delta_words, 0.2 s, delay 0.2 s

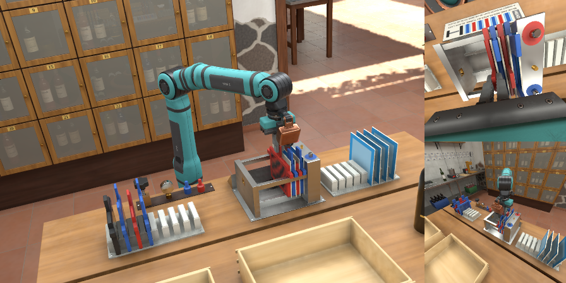R 146 733 1300, 0 100 0, 96 0 27, 8. Base. Camera 1829, -5 46 88, 99 12 0

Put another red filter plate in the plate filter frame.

R right 1 tipaway 0 open 12 B500500500
